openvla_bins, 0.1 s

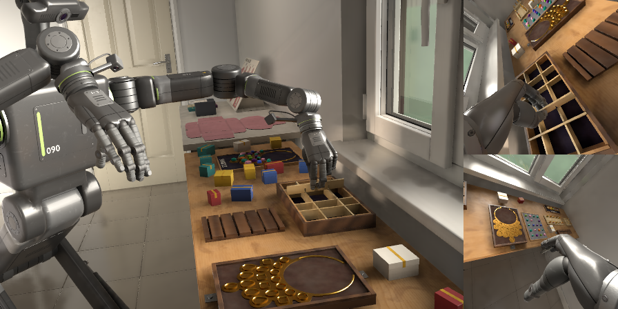R -192 20 747, 8 96 28, 79 11 -60, 96, tips 15 -12 123, 21 106 124, 4 106 125, -13 107 122, -28 104 102. L 222 76 1147, 11 90 41, -19 -39 90, 0, tips 15 -40 124, 24 -53 125, 6 -54 125, -10 -43 56, -22 -42 51. Base. Camera 466, -8 -96 -28

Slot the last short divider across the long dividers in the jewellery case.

128 128 128 128 128 128 255 128 128 128 128 128 128 128 128 128 128 128 128 128 128 128 127 129 127 128 125 127 0 128 128 128 128 128 128 128 128 128 128 128 128 128 128 128 128 128 128
